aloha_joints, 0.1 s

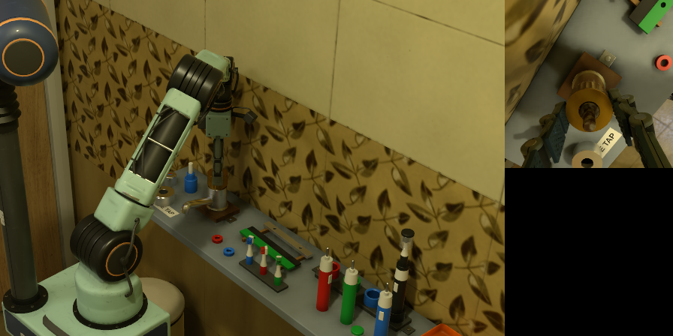R joints 5 37 40 86 -25 66 -94, 535 203 120, 0 0 -100, -72 -69 0, 51. Torso joints 286. Base. Camera -740 -1078 1181, 64 58 -50, 69 -73 3
[0.079, 0.645, 0.690, 1.497, -0.431, 1.157, -1.649, 0.37, 0.286, 0.000, 0.000, 0.000]

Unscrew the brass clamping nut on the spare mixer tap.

[0.081, 0.644, 0.693, 1.494, -0.421, 1.161, -1.645, 0.48, 0.286, 0.000, 0.000, 0.000]
